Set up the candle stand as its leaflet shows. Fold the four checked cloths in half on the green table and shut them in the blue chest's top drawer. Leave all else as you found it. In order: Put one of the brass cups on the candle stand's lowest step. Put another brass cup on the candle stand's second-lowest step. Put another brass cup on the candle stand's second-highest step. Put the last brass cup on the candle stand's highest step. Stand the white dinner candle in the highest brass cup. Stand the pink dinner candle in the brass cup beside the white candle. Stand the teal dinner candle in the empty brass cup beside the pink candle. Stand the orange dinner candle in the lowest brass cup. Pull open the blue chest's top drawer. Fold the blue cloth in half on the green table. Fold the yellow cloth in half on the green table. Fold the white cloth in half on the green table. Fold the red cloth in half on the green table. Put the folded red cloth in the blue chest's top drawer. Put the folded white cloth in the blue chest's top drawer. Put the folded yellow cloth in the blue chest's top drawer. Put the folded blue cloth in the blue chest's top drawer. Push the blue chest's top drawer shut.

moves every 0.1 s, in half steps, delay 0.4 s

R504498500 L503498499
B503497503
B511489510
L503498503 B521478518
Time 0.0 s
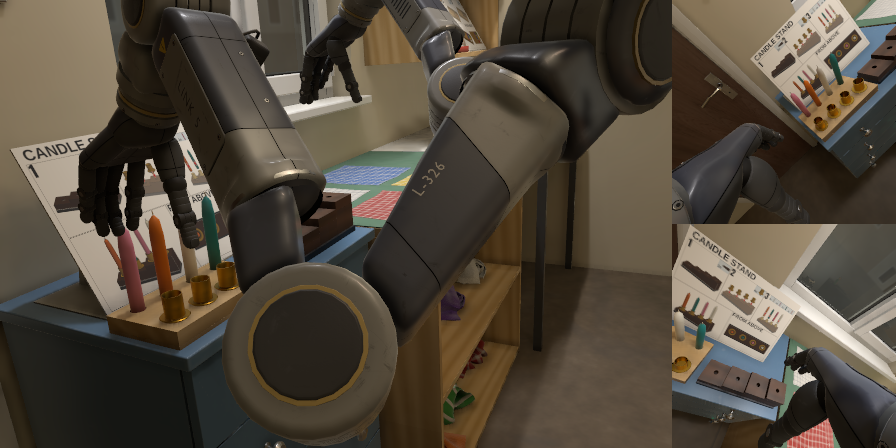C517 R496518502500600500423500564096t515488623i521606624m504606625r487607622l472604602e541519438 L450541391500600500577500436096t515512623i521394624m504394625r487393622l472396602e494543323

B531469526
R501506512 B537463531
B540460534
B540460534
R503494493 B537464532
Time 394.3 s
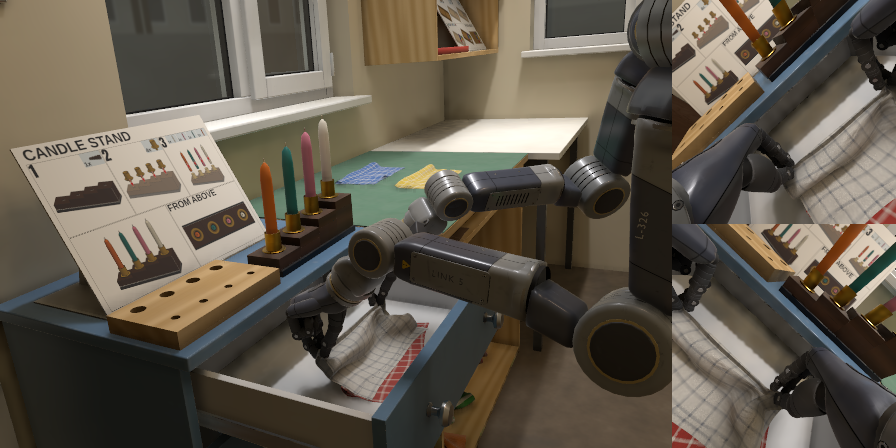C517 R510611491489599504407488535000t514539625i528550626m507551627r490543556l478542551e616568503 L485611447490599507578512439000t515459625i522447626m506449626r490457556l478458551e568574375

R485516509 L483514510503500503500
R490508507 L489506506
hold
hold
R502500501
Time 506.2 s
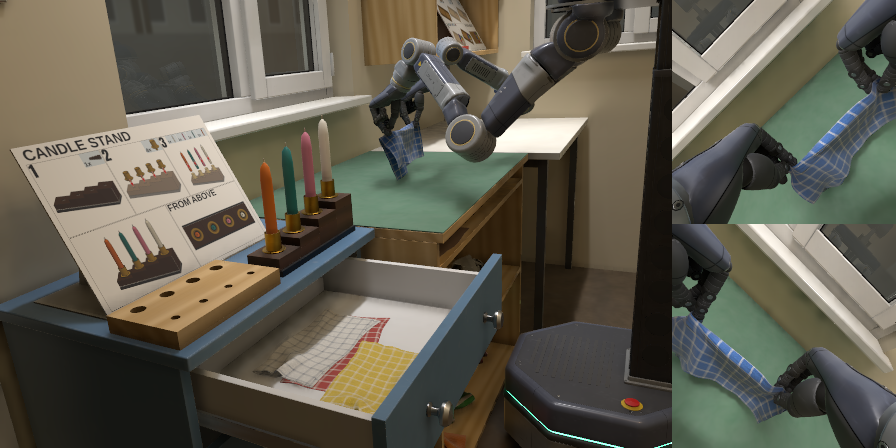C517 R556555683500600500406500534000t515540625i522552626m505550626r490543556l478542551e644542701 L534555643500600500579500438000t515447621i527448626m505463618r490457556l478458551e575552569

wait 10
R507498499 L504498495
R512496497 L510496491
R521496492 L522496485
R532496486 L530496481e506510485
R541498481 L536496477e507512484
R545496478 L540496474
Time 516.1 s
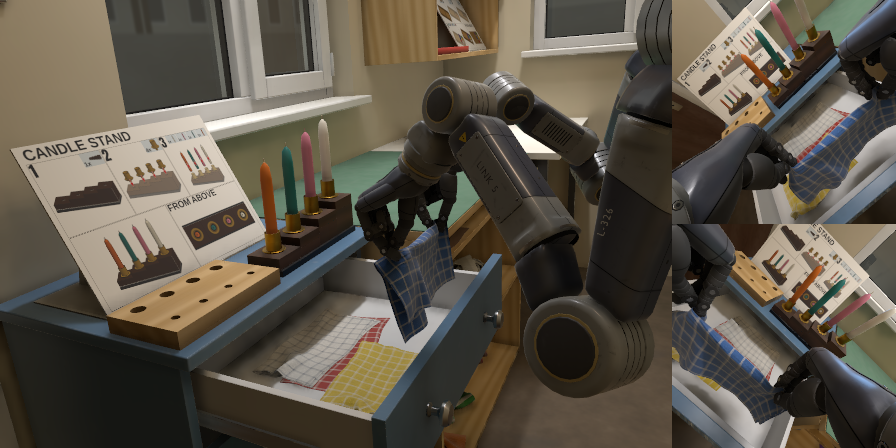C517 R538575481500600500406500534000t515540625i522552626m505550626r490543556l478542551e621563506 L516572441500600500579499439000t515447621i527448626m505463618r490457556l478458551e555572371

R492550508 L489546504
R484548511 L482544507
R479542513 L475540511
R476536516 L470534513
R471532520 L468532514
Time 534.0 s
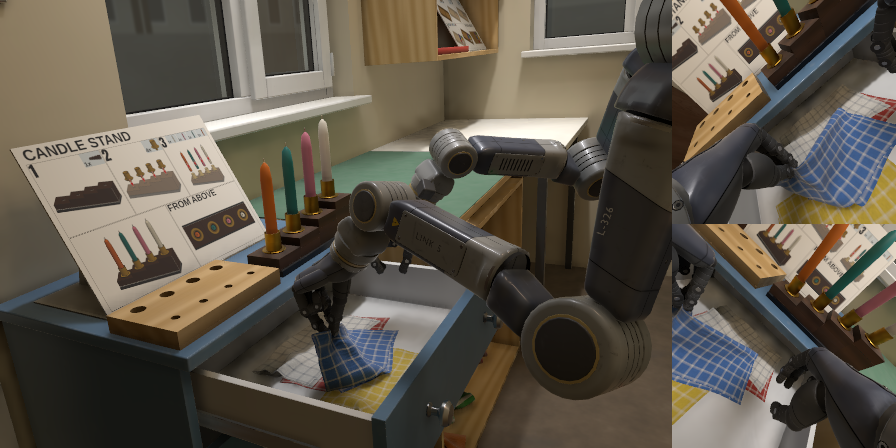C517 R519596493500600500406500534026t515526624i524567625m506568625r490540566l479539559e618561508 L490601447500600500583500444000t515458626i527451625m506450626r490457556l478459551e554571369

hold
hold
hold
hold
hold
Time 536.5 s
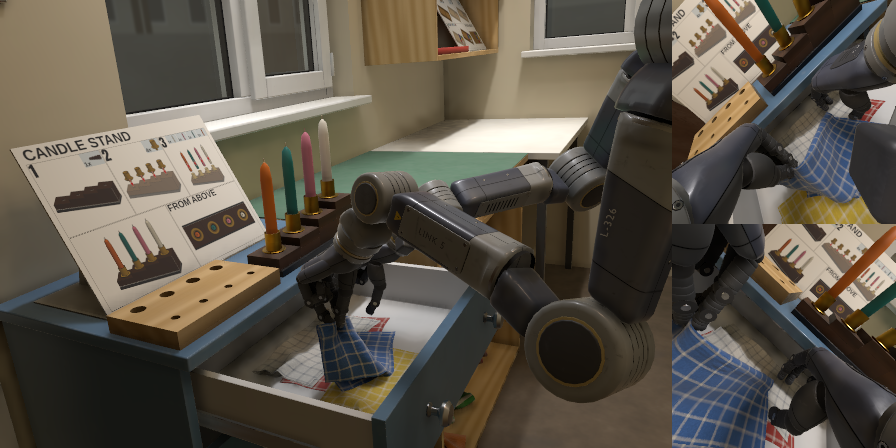C517 R500610482482598507407481532040t515520624i524574625m506575625r490540566l479539559e608564500 L493598447500600500577500437000t515458626i527452625m506450626r490457556l478459551e554571368

R491522500
R496514500499500502500
L501498498
R502500501
hold
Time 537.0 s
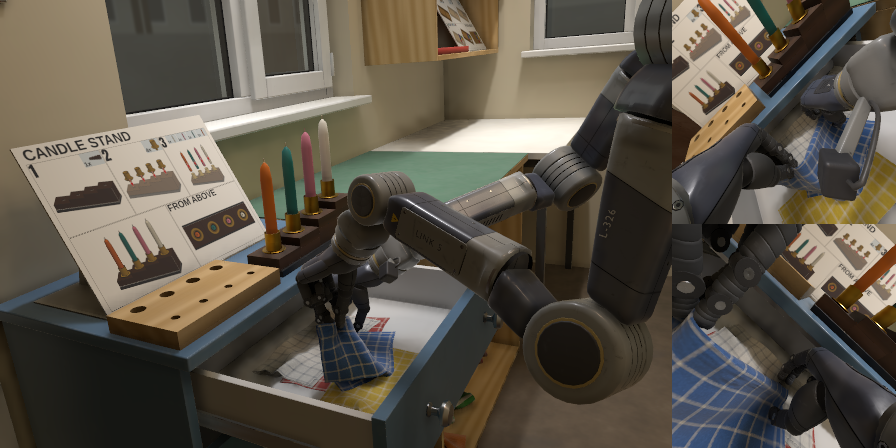C517 R492619481479598508408478532040t515520624i524574625m506575625r490540566l479539559e601562497 L493598447500600500574500433000t515458626i527452625m506450626r490457556l478459551e554571368

R502500501
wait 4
R500500500498504495500
R499502502497506488500
R497502501496506485500
R498502499495506487500
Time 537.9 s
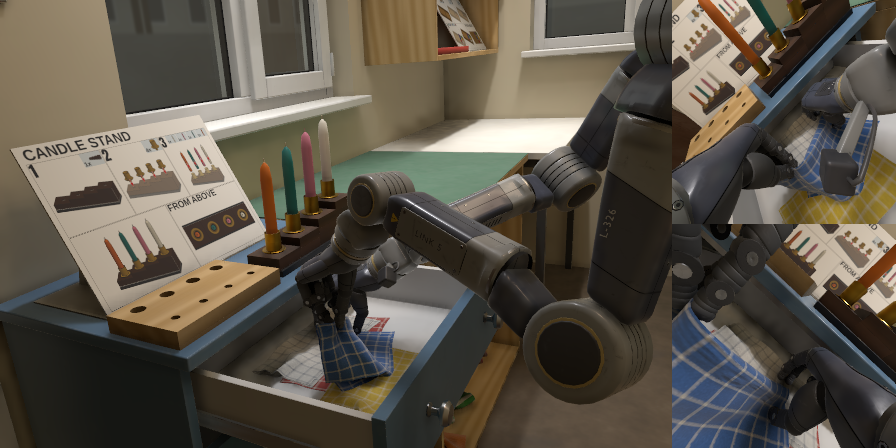C517 R492620481479597507408477532040t515519624i524574625m506575625r490540566l479539559e600562497 L493598447500600500574500433000t515458626i527452625m506450626r490457556l478459551e554571368

R501500498495504491500t500499500
hold
hold
hold
R503498499500498500500t500502500i500498500m500498500
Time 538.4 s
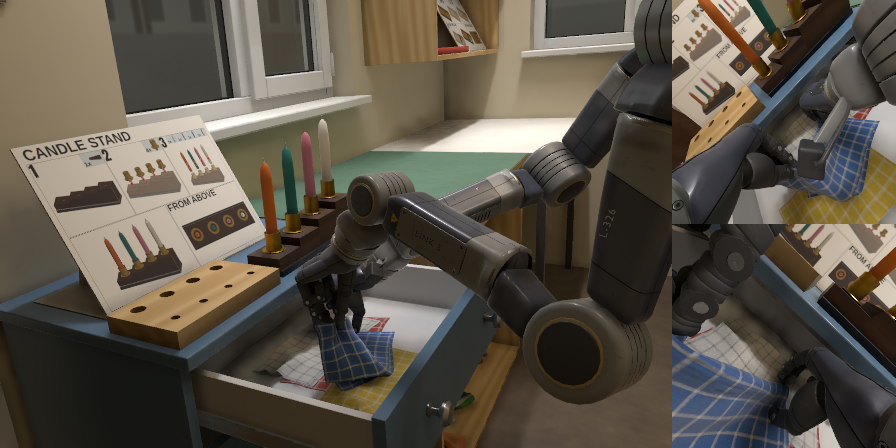C517 R491621481489599505408488537040t515520624i524574625m506575625r490540566l479539559e595559497 L493598447500600500574500433000t515458626i527452625m506450626r490457556l478459551e554571368

R503500499501496498500t500505500i500495500m500495500
R503500499501496498500
R504498500498496499500t500504500i500495500m500495500
R504498500498496499500t500504500i500495500m500495500
R504500500499496497500t500504500i500495500m500495500
Rt500504500i500495500m500495500
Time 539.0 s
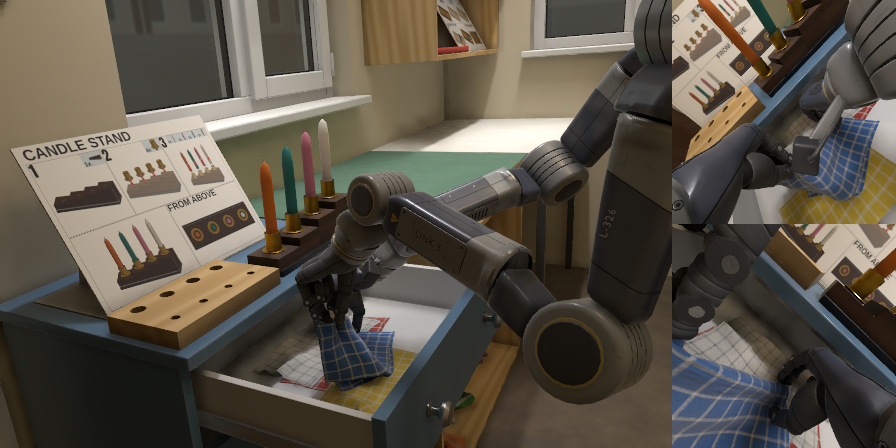C517 R492621481491600504407490536036t515521624i524572625m506572625r490540566l479539559e594559497 L493598447500600500574500433000t515458626i527452625m506450626r490457556l478459551e554571368

R504500500501498498500t500504500i500495500m500495500
R505500498501496498500t500505500i500495500m500495500
R503498497499496497500t499505500i500495500m500495500
R503498499499496497500t499505500i500495500m500495500
R504500500499496497500t500505500i500495500m500495500
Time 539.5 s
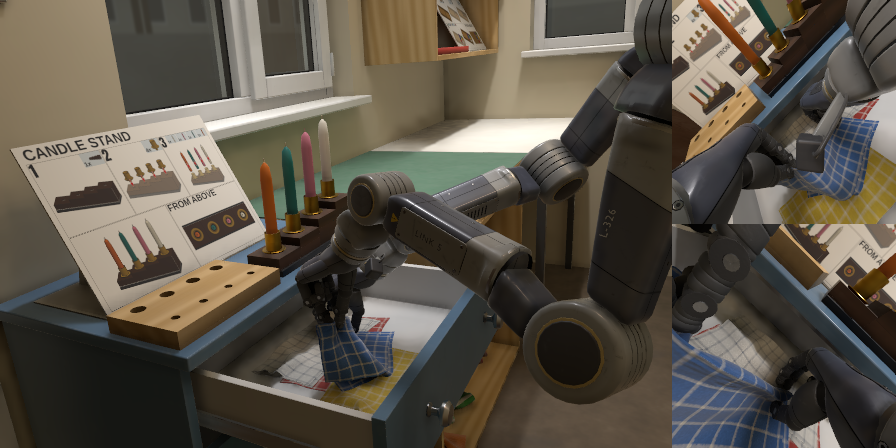C517 R492621481493600502406492533022t515527624i524564625m506564625r490540566l479539559e595559498 L493598447500600500574500433000t515458626i527452625m506450626r490457556l478459551e554571368

Rt500505500i500495500m500495500
Rt500505500i500494500m500494500
Rt500506500i500494500m500494500
Rt500507499i500493498m500493499
Rt500507499i499495498m500495498
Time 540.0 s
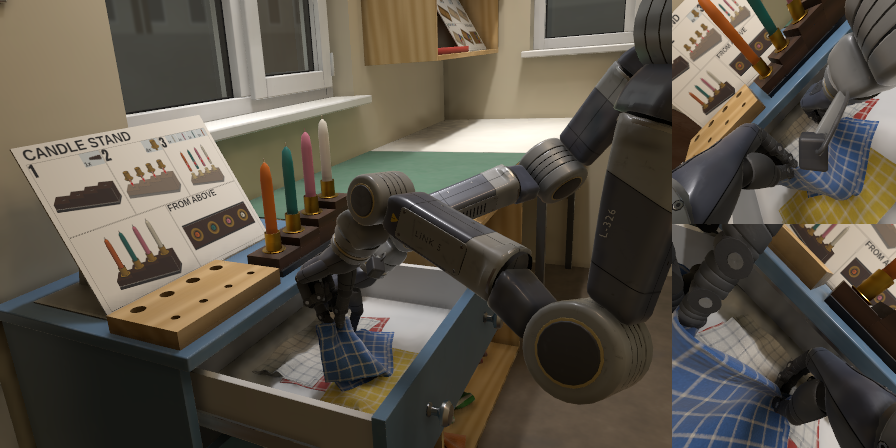C517 R493621480495600502405495530007t515534625i524556626m506557626r490540566l479539559e595558498 L493598447500600500574500433000t515458626i527452625m506450626r490457556l478459551e554571368

Rt501517494i497492497m499491495r500500499l500500499
Rt503530488i496488495m498486492r500500497l500500497
Rt505538482i494484492m498482489l501500497
Ri494485493m499483490r500500497
Ri493488494r500500497l501501498
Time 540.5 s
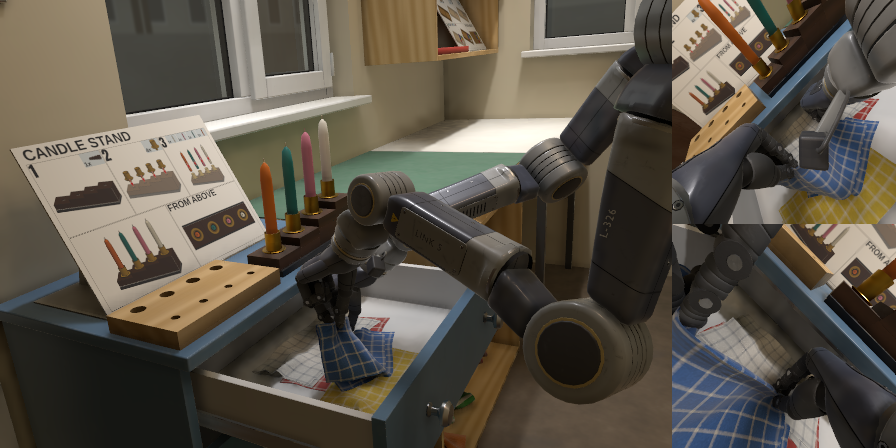C517 R493621480495600502405495529001t515535626i525549625m507553627r490540566l479539559e595558499 L493598447500600500574500433000t515458626i527452625m506450626r490457556l478459551e554571368

Ri494486493l501501498
Rt506535483i495485493r500500497l500500498
Rl500500498
R503498499r500501497l500500498
R503492499l500501498e497494507 L503496499
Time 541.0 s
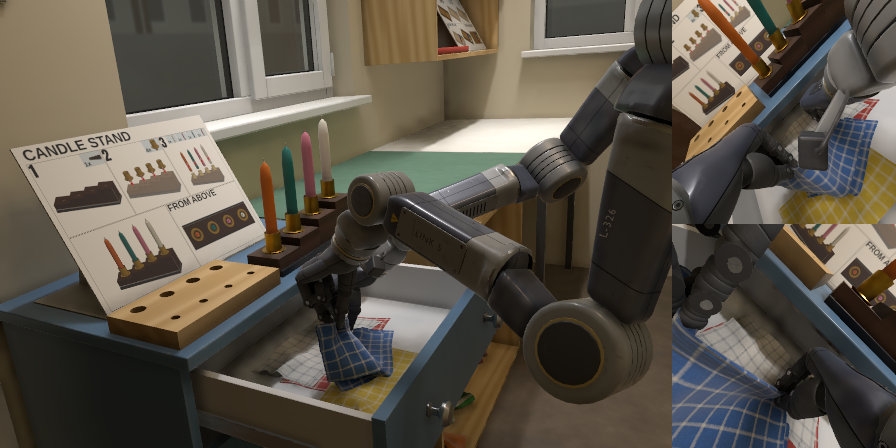C517 R493621480495600502405495529000t513538625i524548625m505552626r490540561l479540555e595558499 L493598447500600500574500433000t515458626i527451625m506450626r490457556l478459551e554571368

R504486500r500501498 L503492499
R506480501r500501498l500501499 L503492497
R510480502500498500500l500501499 L503492497
R513480501r499501499 L503492497
R514482504r499502499 L503492499
R514482504500498500500 L503492499
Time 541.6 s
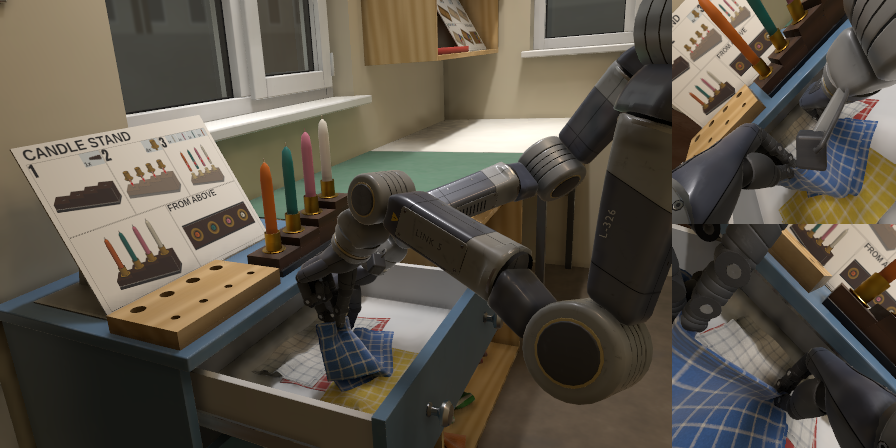C517 R494620480495600502405495529000t513538625i523547625m505552626r490541557l479541552e595558500 L493597447500600500574500433000t515458626i527451625m506450626r490457556l478459551e554571368

R510486502r500501500 L503494499
R507490499 L503496499
R504494500
L503498499
hold
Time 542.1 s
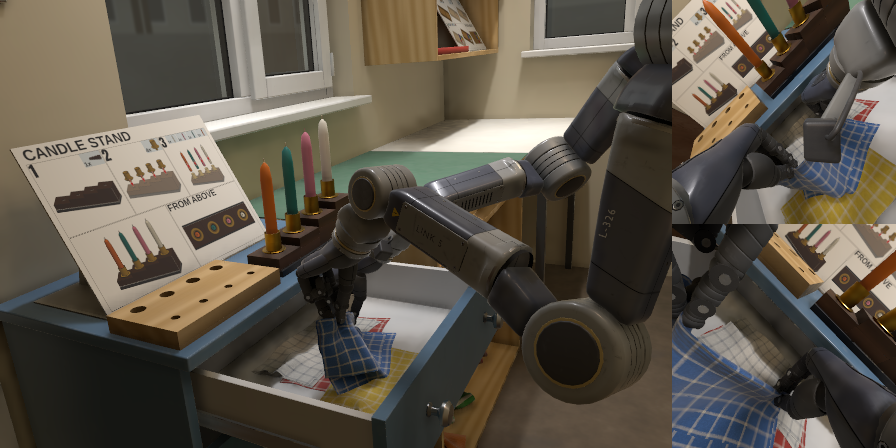C517 R497614481495600501404495528000t513538625i523547625m505552626r490543556l478542551e598558502 L493595446500600500574500433000t515458626i527451625m506450626r490457556l478459551e554571368

hold
R504494500 L503498499
R509490500 L503496499
R515484500 L503492499
R519476502 L504490500
R523470503 L507488499
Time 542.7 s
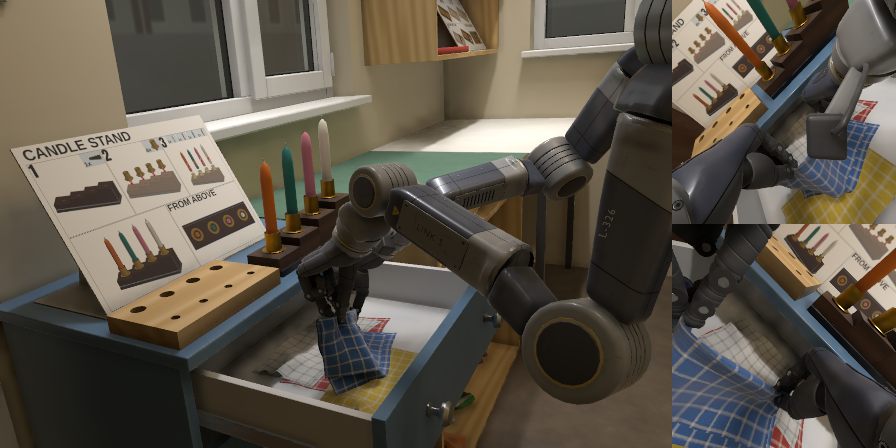C517 R497613481495600501404495528000t513538625i523547625m505552626r490543556l478542551e599558502 L493595446500600500574500433000t515458626i527452625m506450626r490457556l478459551e554571368

R525468502501500498500 L507486499
R526466500e514496513 L507486499
R526466500499500497500 L507486499
R528466501 L510486498
R528466501 L510486498
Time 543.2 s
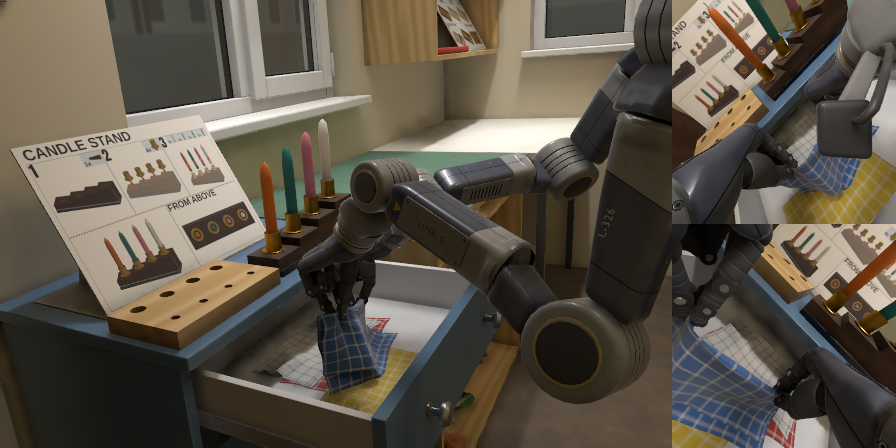C517 R500609481495600501404495528000t513538625i523547625m505552626r490543556l478542551e603559503 L494593446500600500574500433000t515458626i527452625m506450626r490457556l478459551e553571368

R528466501499500497500 L510486498
R528466501 L511486496e493498495
R526464500499502497500 L512486497500498500500
R526464500 L512484497
R528466501499500497500 L515486496
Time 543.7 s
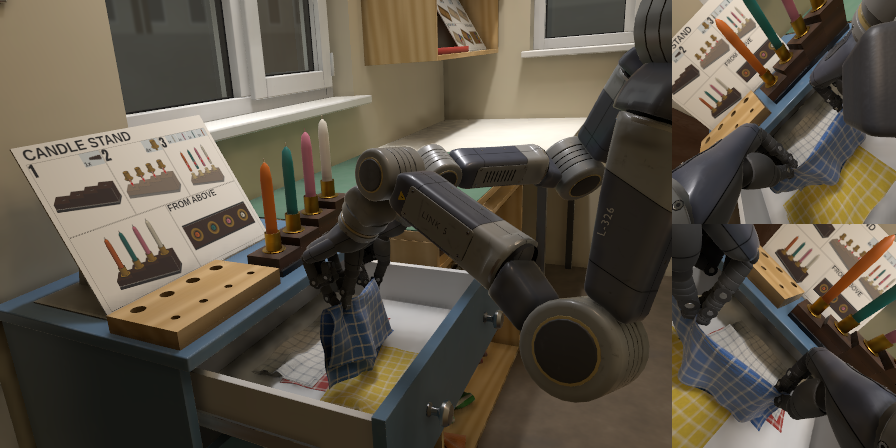C517 R508599482496600501404496528000t513538625i523547625m505552626r490543556l478542551e607560506 L496589446500600500574500433000t515458626i527452625m506450626r490457556l478459551e553571368

R530470500500500496500e506494511 L515486496
R529474498e507496510 L516486494500498500500
R530476496501502498500e511500505 L518488493
R536480494 L521488492
R538482493 L526488490
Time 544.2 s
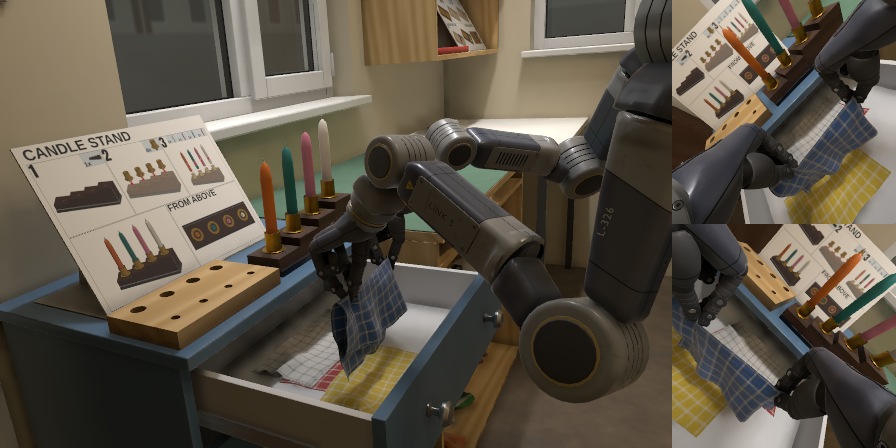C517 R516590482498600500404498529000t513538625i523547625m505552626r490543556l478542551e611560507 L499586445500600500575500434000t515458626i527451625m506450626r490457556l478459551e553571368

R538482493500502500500 L530490487
R539484491 L532492486498498499500
R537488490 L531492485
R532490492 L528492486499498502500
R524494495 L520494489
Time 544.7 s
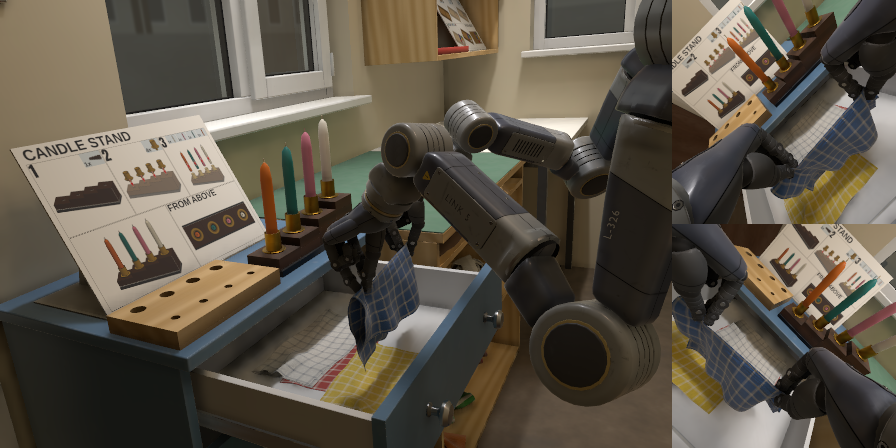C517 R523584481500600500404500529000t513538625i523548625m505552626r490543556l478542551e615560508 L504583444500600501576500434000t515458626i527451625m506450626r490457556l478459551e556572367

R516496498e507500503 L512498492
R509498500e502498505 L505500493
R502500501500502500500e499498502
hold
R502500501
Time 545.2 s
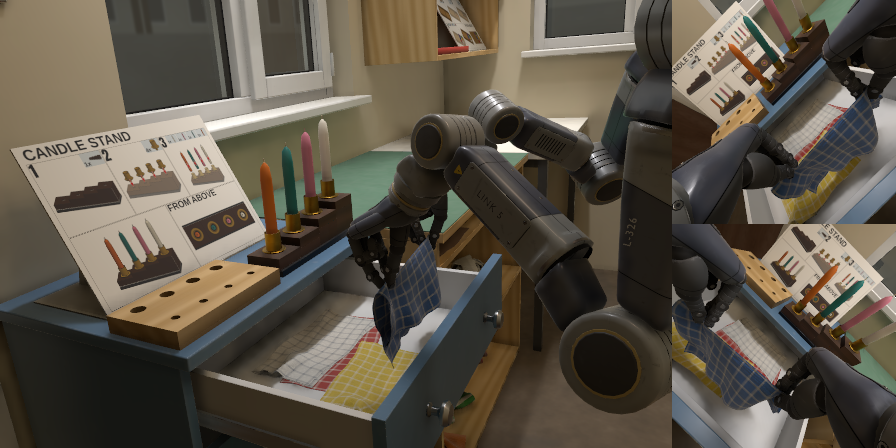C517 R533580478499600500405499530000t513538625i523548625m505552626r490543556l478542551e620563506 L513580441500600501576501435000t515458626i527451625m506450626r490457556l478459551e563574367

hold
hold
hold
hold
hold
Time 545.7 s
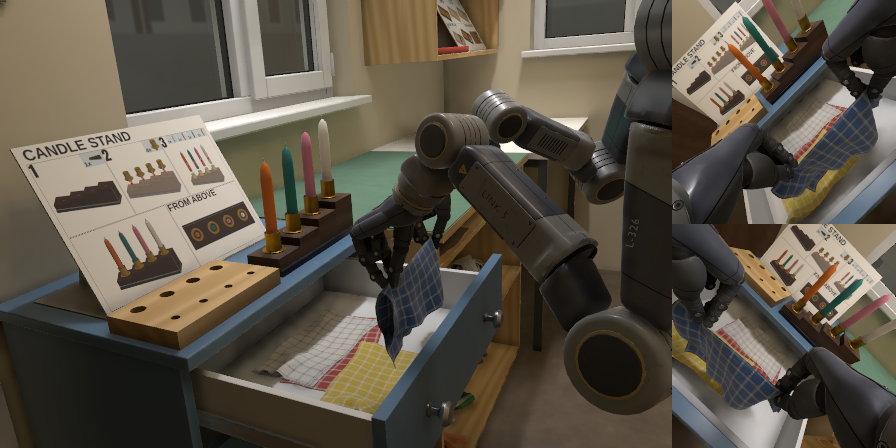C517 R534580478500600500405500531000t513538625i523548625m505552626r490543556l478542551e620563506 L514580441500600500576500435000t515458626i527451625m506450626r490457556l478459551e564574367

R501502503499500497500 L500502496
R502508501498502495500 L500504496
R500514500498506490500 L502508495
R501522498496508485500 L505514493
R499528497493510482500 L504518495
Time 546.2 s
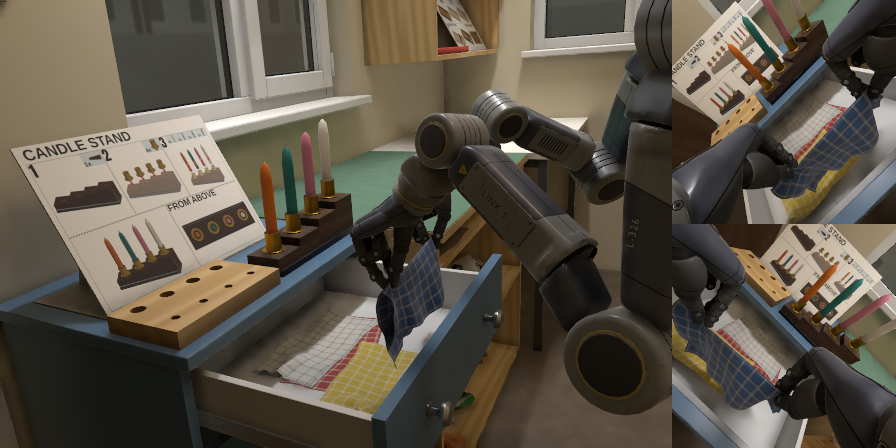C517 R534580477500600500405500531000t513538625i523548625m505552626r490543556l478542551e620563506 L514580441500600500576500435000t515458626i527451625m506450626r490457556l478459551e564574367

R498532499491512481500 L502522496500500500500
R498532499491512481500 L501524498
R498532499493514482500 L498524499
R497534501492514483500 L496524500
R497532501493512486500 L496526500
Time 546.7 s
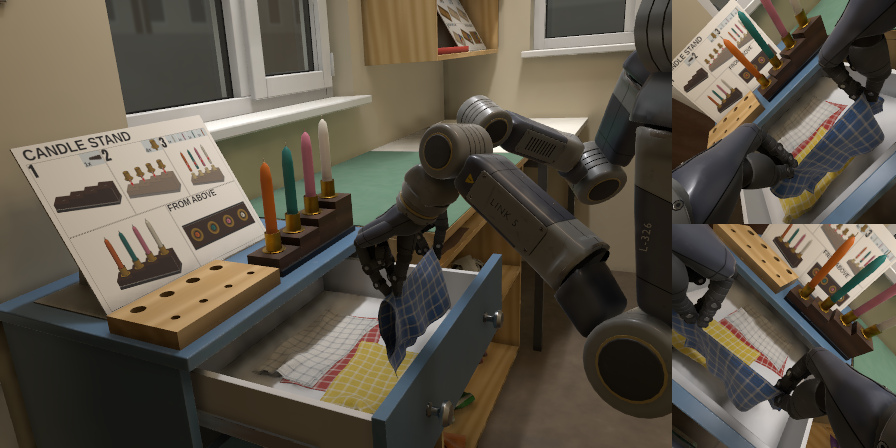C517 R534586477513599495408514537000t513538625i523548625m505552626r490543556l478542551e616562506 L515584440500600500576500436000t515458626i527451625m506450626r490457556l478459551e568575367

R495530502 L494528504
R490528507 L491528505
R487528510 L489528504
R483526508e496496505 L489526506
R481522509501498503500 L486526507
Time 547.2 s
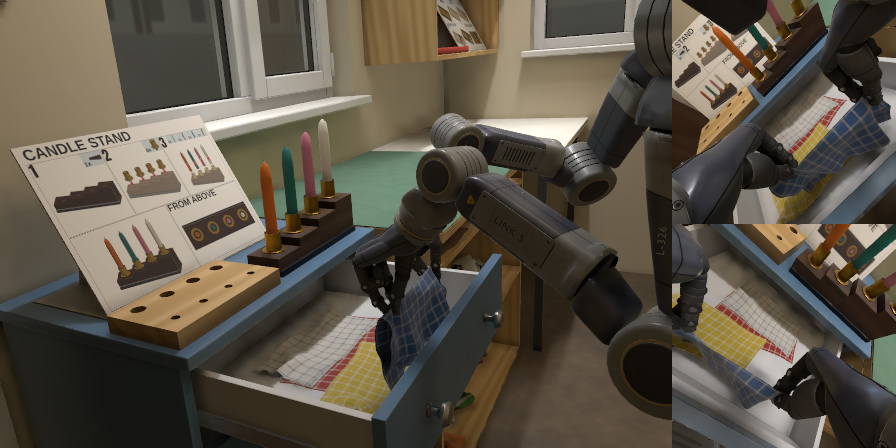C517 R534595477527595485417531546000t513538625i523548625m505552626r490543556l478542551e611562504 L514591441500600500576500436000t515458626i527451625m506450626r490457556l478459551e574576368

R482520512502496505500 L483524508
R482518512502494505500 L483524510
R482518512502494505500 L483522510
R480516511502494505500 L481522509
R480516511504494506500 L480522511501500503500
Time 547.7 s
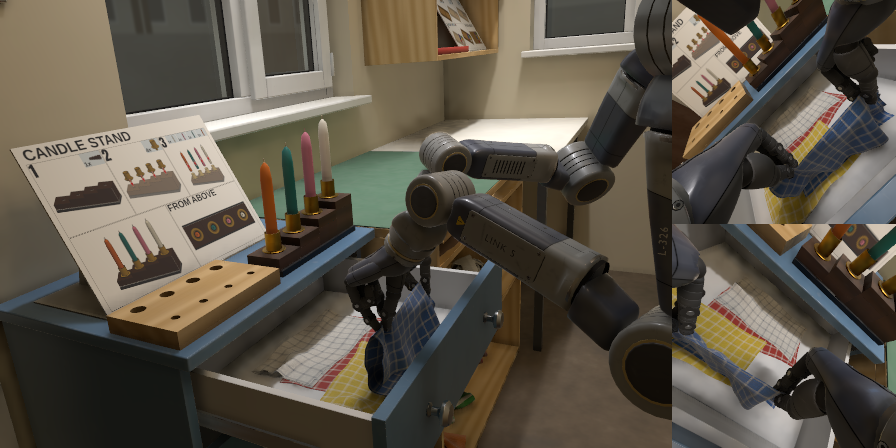C517 R529603479526596486416530545000t513538625i523548625m505552626r490543556l478542551e610562504 L510599443500600500576500436000t515458626i527451625m506450626r490457556l478459551e575576368

R482516512504496506500 L480520511
R482516512501494507500 L480518511
R481514513501494507500 L480520511502500501500e473494497
R481514513503494508500 L478520510e474494495
R482516512505494509500 L478520510501500503500e477494498
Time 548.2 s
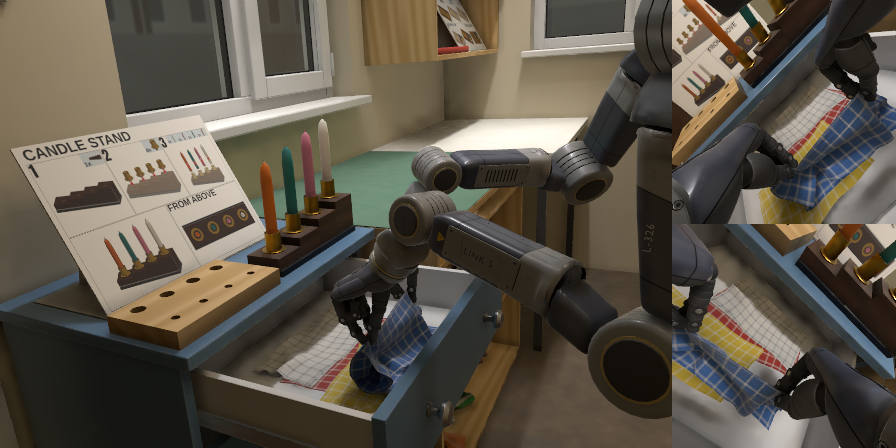C517 R523608483522597490412524541000t513538625i523548625m505552626r490543556l478542551e609562504 L504606446499600500576501435000t515458626i527451625m506450626r490457556l478459551e569575368

R482516512505494509500 L479518513501500503500
R482516512502494510500 L478518510
R481516513502494510500 L478520510502500501500
R483516514504494511500 L478520510
R484516512504494511500 L481520509501500503500
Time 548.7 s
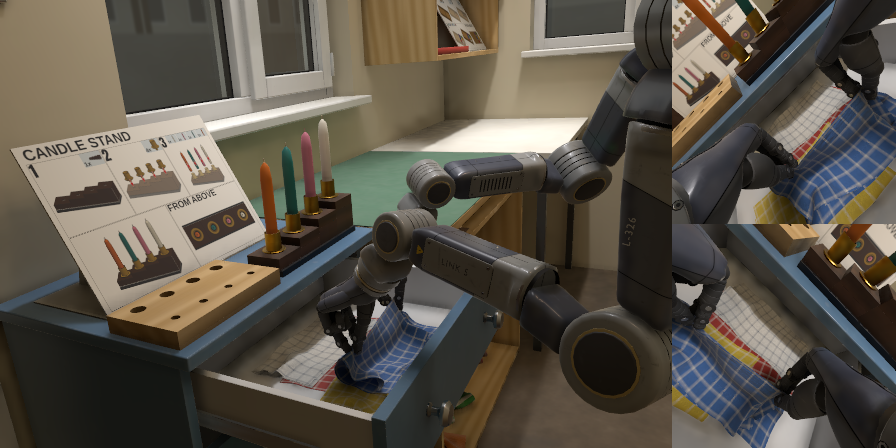C517 R517613486516598494409517536000t513538625i523548625m505552626r490543556l478542551e608561504 L498611449499600501576502436000t515458626i527451625m506450626r490457556l478459551e563574367

R486516511503494508500 L483518508
R490514509501496507500 L484516506
R493508506502498505500 L488512503
R496504505501498503500 L494508499
hold
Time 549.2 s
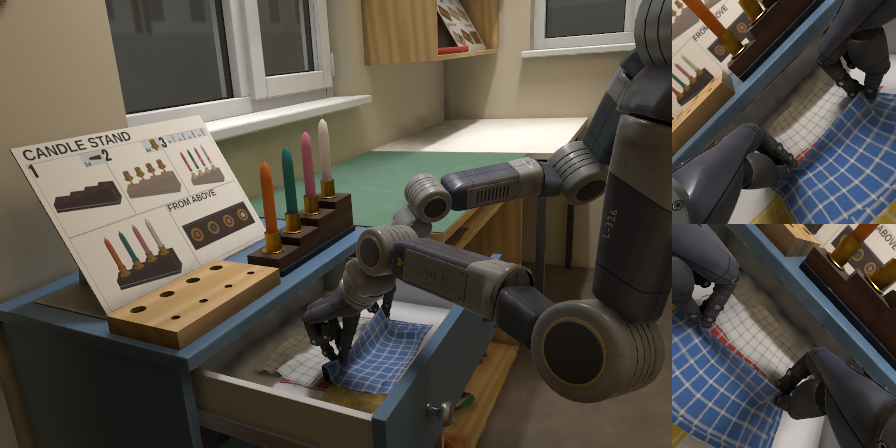C517 R512617489509600497406509532000t513538625i523548625m505552626r490543556l478542551e609562504 L493617453498600502576503436000t515458626i527451625m506450626r490457556l478459551e556572369

R501500503499500502500 L501500498
hold
hold
R504500500t506534484 L502500496m499516490
Rt505523490i499496498m500492494r500499502l500499501e501498507 L502502496t502477490i495507496m500507494r500501502l500501501
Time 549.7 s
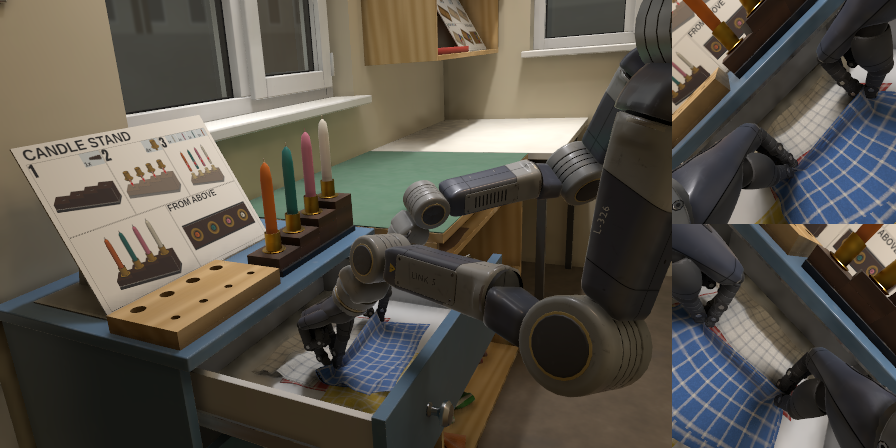C517 R509619491505600498405506529000t513538625i523548625m505552626r490543556l478542551e608562503 L490620454498600502576503436000t515458626i527451625m506450626r490457556l478459551e554571370

R506500501t503500498i501512501m501510499r500499503l500499503 L504502495t500503498i497491500m501489499r500501503l501502506
R506502501t502482500i502523501m501521500r500498508l501498507 L504502495t500517499i499479500m500478499r500502508l501502505
Rt501478500i500521500m500518500r500498507l501499504 L503502497t499524500i498480500m500480500r500501505l500501503
R504500495i499515499m500513500 L505502498t499521500i499483500m500486501l500500502
Rt500494500r500500502l500500502 Lt500510500i498493500m500495501r500500502
R503500497r500500502 Li499498500m500499500l500500502
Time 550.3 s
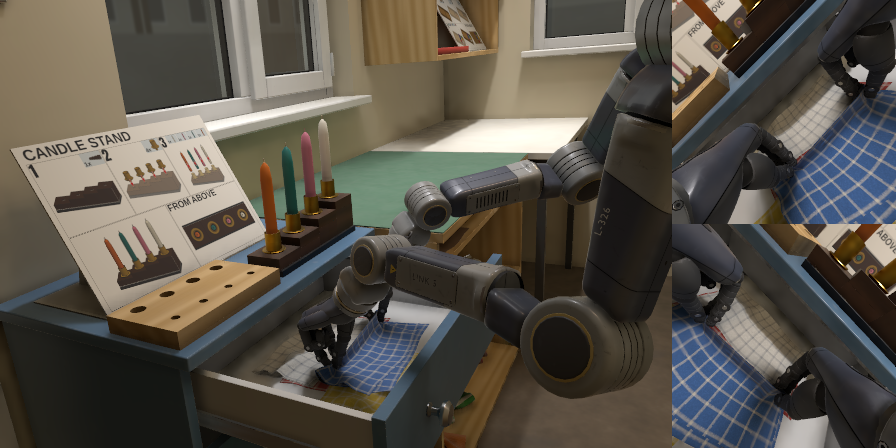C517 R510620491505600499404505529000t514539625i524550626m506553626r490543557l478541552e609562504 L490620454497600502576503436000t516457625i527449626m506448625r490458557l478459552e554572369

L503498497r500500502
R505498498l500500501 Ll500500502
R505498498 L505498498r500501501
R503498497 Lr500501501l501500501
R503492499 L503492499
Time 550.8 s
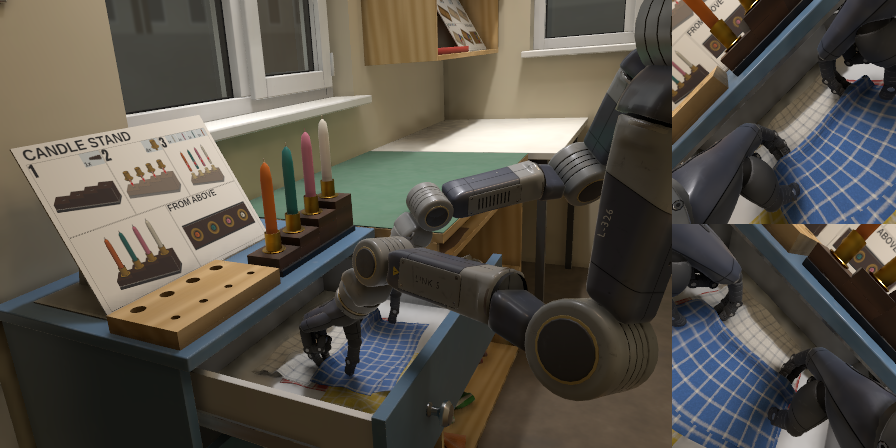C517 R511620490505600498405505529041t515519624i523574625m506575625r490541565l478540558e610562504 L491621453497600502576503436041t515481625i523425626m506425626r490459564l478461558e555572369

R503484499 L501484498
R503478499 L501478498
R501476498 L503476499
R500478500 L502478501
R500482500 L500482500
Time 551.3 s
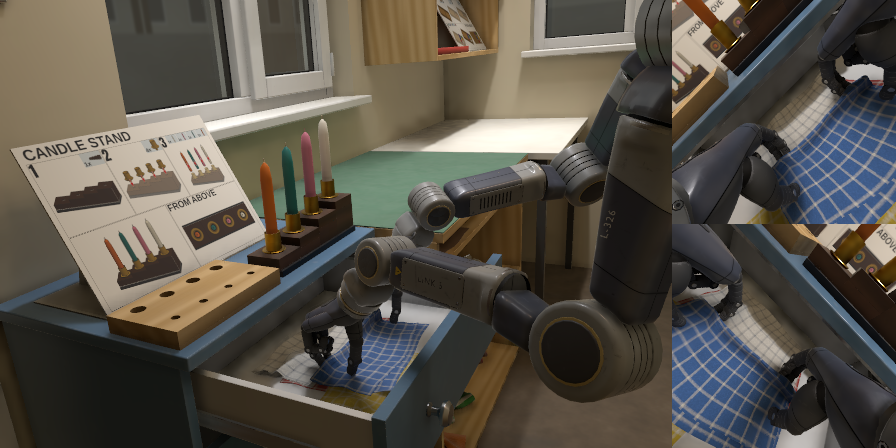C517 R511620490505600498405505529041t515519625i523575625m506575625r490540566l478540559e610562504 L492620453497600502576503436041t515481625i523425626m506426625r490460566l479461560e556572369

R500488500 L500488500
hold
R503498499
L503500499
Rt500505500i500497500m500496500 L503498499t500503500i500496500m500496500
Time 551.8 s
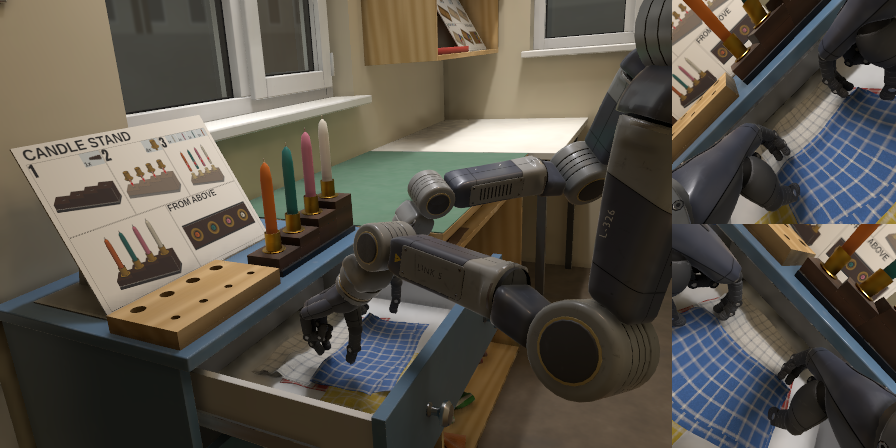C517 R511614490505600498405505529041t515519625i523575625m506575625r490540566l478540559e610562505 L491615453497600502576503436041t515481625i523425626m506426625r490460566l479461560e555572369

R503492499t500513500i500489500m500488500 L502490496t500510500i500490500m500490500
R503482497502500501500i500489500m500488500 L501480494t500509500
R507466494501502503500t500505500i500493501m500495500 L503464488
R510450491501502503500t500503500i500496500m500497500e503494508 L505446485500498500500
R513438490501502503500t500505498i500498499m500496499r500500499e501490512 L504432482
R513432490501502503500t500502500i500498500m500498500r500499500e499492513 L503424479e480492491
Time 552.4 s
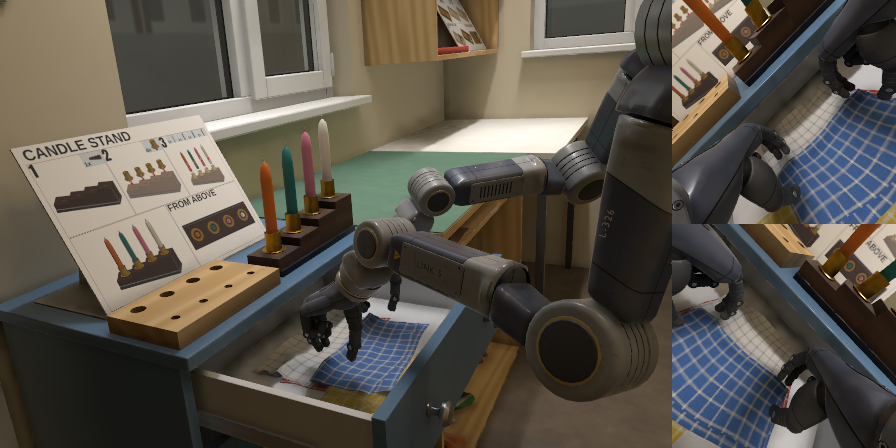C517 R511614490505600498405505529036t515522625i523573625m506572625r490540566l478540559e610562505 L492614453497600502576503435045t515483625i523423626m506423625r490460566l479461560e555572369

R514432489501502503500r500499500e498494510 L502422475500498500500
R517432486500504504500r500500501e498494510 L505424469
R529442478502502505500r500501500 L508430462
R540454468503500503500 L508436451
R549468458501500503500 L509444440
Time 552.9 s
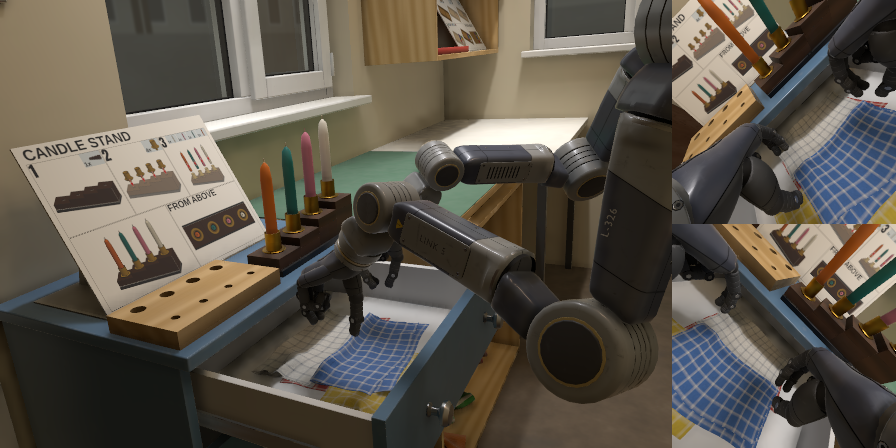C517 R514599488502600499405502531013t515534624i523562625m506561625r490540566l478540559e611560507 L492598449497600502577504436060t515491625i523416626m506416625r490460566l479461560e554571367

R555480454500500504500 L511452435500498500500
R556488452502500505500e532520477 L512454433
R555488454503500503500e529516478 L511456435
R555488454501500503500e528516475 L509460439
R556488452501500503500e529518473 L510466448499498497500
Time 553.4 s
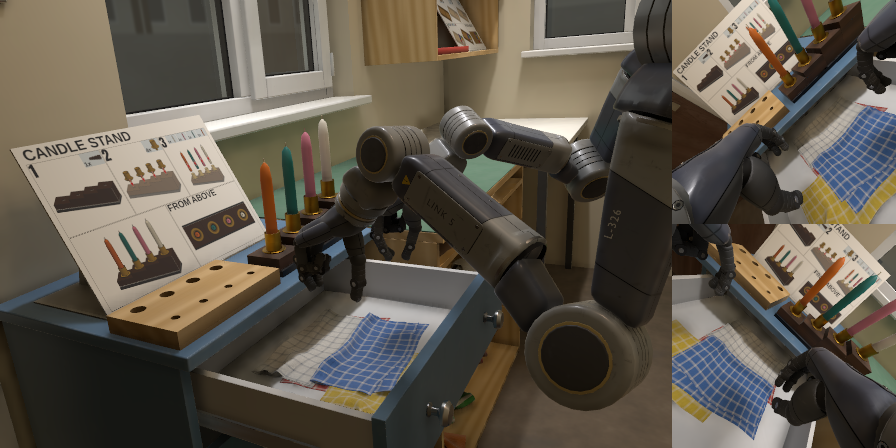C517 R522585481498600501405498532014t515532625i523561626m506561625r490541566l478540559e614562506 L494580437497600503578504437060t515491625i523416626m506416625r490460566l479461560e553571364

R558490453503500503500e530516476 L507476464
R556494452502500505500e531510485 L503484479
R556500452503500508500e530500502 L502492490
R556508452504500511500e521490522
R556514452505500513500
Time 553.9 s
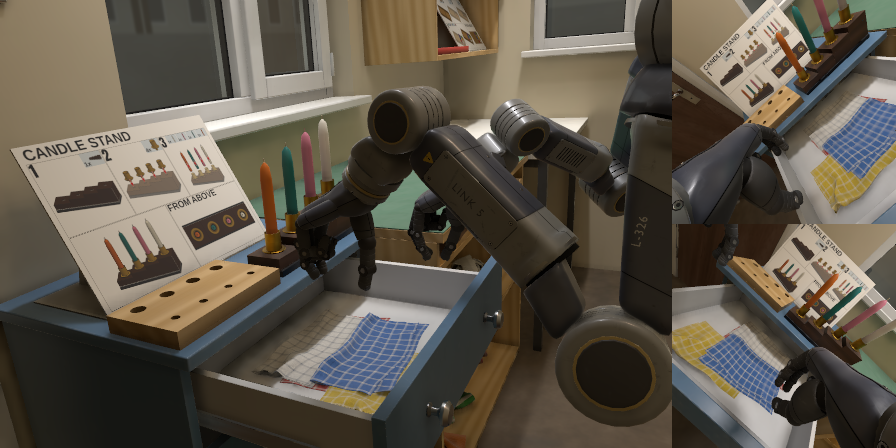C517 R537582468493600502406493533014t515532625i523561626m506561625r490541566l478540559e624568499 L496568420497600503579504438060t515491625i523416626m506416625r490460566l479461560e557571361

R554520452505500513500
R542536459504500511500
R529554469503500508500e479482528
R517566481503500508500e465478530
R506572492503500508500e457478527
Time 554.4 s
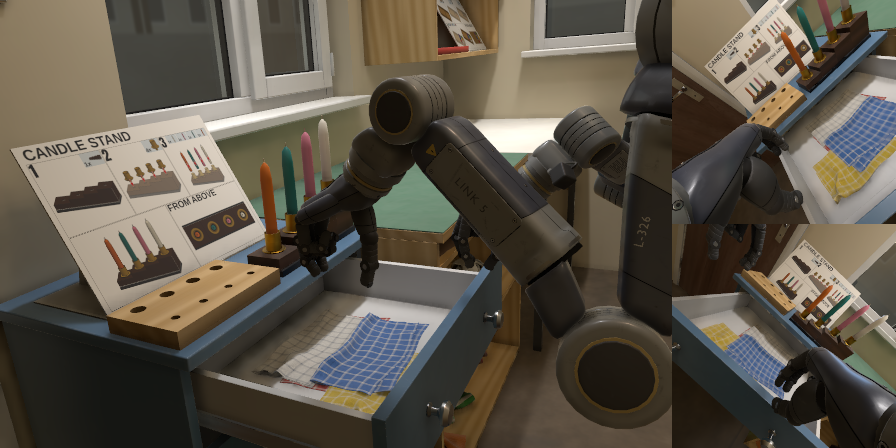C517 R552582455483598506407482532014t515532625i523561626m506561625r490541566l478540559e630567501 L497566417498600502579503438060t515491625i523416626m506416625r490460566l479461560e556571360

R502572496502500505500e470488513
R500568496502502505500
R502562496502502505500
R502554496500500504500
R501538498500500504500
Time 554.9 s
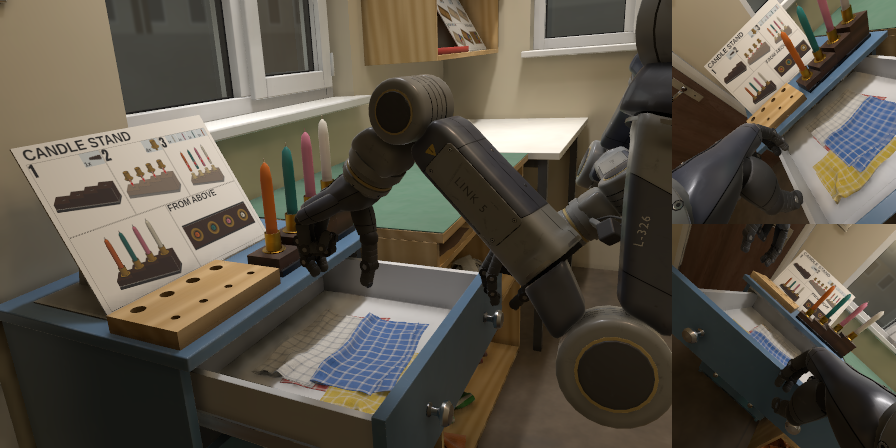C517 R558597448474596510409472532014t515532625i523561626m506561625r490541566l478540559e623561509 L497566417498600502579503438060t515491625i523416626m506416625r490460566l479461560e556571360

R501522498e490500498
R500510500
R502502501
hold
hold
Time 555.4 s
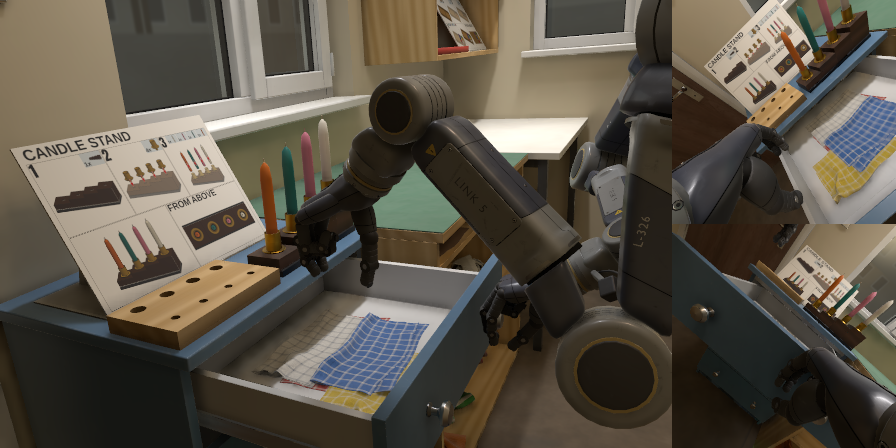C517 R558613448469595511411467532014t515532625i523561626m506561625r490541566l478540559e621562508 L497566417498600502579503438060t515491625i523416626m506416625r490460566l479461560e556571360

R497500503
R491500505501500503500
R486500507501502503500
R483500508501502503500
R485500509
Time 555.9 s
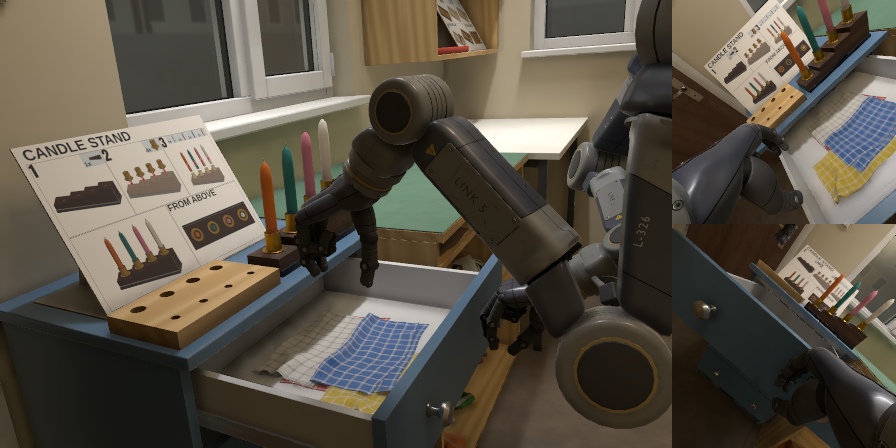C517 R558615448469595511411467532014t515532625i523561626m506561625r490541566l478540559e620562508 L497566417498600502579503438060t515491625i523416626m506416625r490460566l479461560e556571360

R487500510501500503500
R487500510
R484500511501502503500
R484500511501502503500m500503501
R483500510
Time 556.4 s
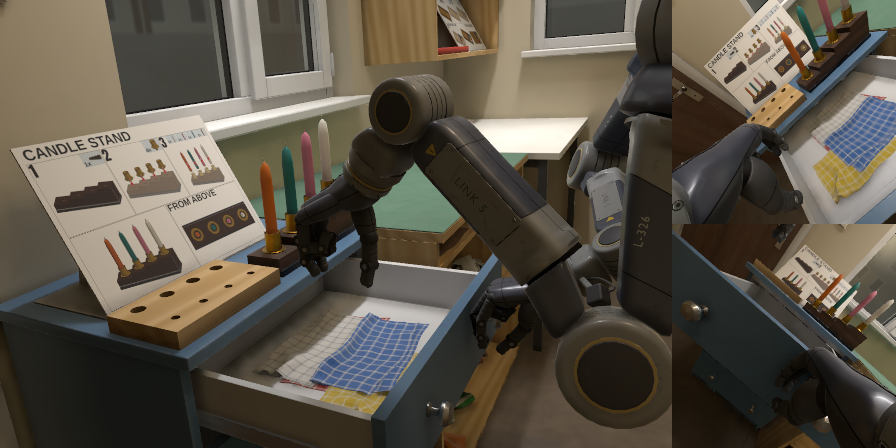C517 R554615449468594512412466533013t515532625i523561626m506560625r490541566l478540559e620562508 L497566417498600502579503438060t515491625i523416626m506416625r490460566l479461560e556571360

R482500512501502503500
R481500513m500504500
R478500515
R475500517501502503500
R470500519m500504501
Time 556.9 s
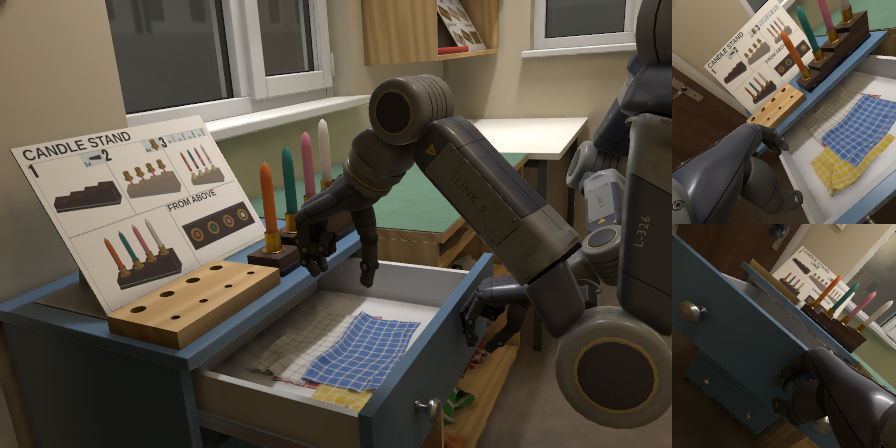C517 R550615452466593513413463533013t515532625i523561626m506560625r490541566l478540559e619562508 L497566417498600502579503438060t515491625i523416626m506416625r490460566l479461560e556571360

R467500520501502503500
R466500522501502503500m500504501
R466500522501502503500
R464500523501502503500
R461500524501504503500
